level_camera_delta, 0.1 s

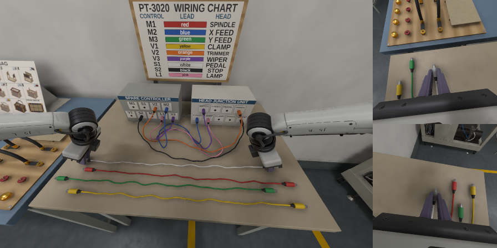R 332 469 241, 50 87 -2, -4 0 -100, 14. L -428 468 272, -50 87 2, 4 0 100, 14. Base. Head 3 44. Camera 487, 0 69 72, 100 0 0

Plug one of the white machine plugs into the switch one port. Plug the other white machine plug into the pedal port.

R501484516500493500486 L502484517500507500486
